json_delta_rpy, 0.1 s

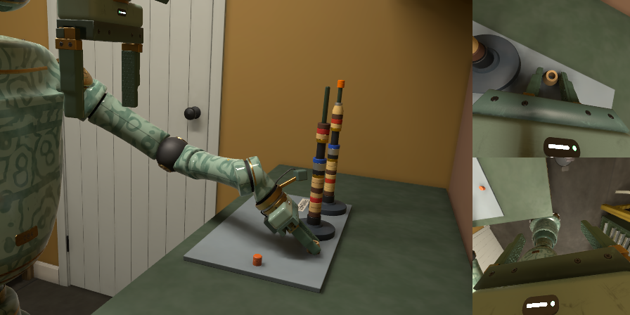R 462 -192 360, 0 0 -100, 0 -100 0, 110. L 704 232 29, 72 12 -68, 17 -99 0, 33. Base. Camera 764 -660 428, -26 94 -24, 96 28 6

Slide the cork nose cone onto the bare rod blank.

{"left": {"grip": 0.13}}
